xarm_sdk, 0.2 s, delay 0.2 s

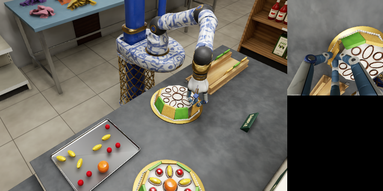R 565 -258 942, 7 1 -100, -100 0 -7, 5, tips 0 -15 146, 6 4 146, -7 5 145. Base. Camera 931 -932 1675, -53 49 -69, 68 74 1
arm.set_servo_cartesian([565.3, -257.8, 941.7, -176.3, 0.4, -90.1])
arm.set_gripper_position(27)
arm.move_thumb(0.0, -15.3, 146.0)
arm.move_index(5.8, 4.0, 146.2)
arm.move_middle(-7.1, 4.6, 145.2)
base.move(0.0, 0.0, 0.0)

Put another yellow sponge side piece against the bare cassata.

arm.set_servo_cartesian([563.6, -257.5, 939.2, -176.7, 0.1, -90.3])
arm.set_gripper_position(0)
arm.move_thumb(0.0, -10.3, 143.4)
arm.move_index(-0.3, -0.6, 142.3)
arm.move_middle(-2.0, 1.2, 142.4)
base.move(0.1, 0.2, 0.0)
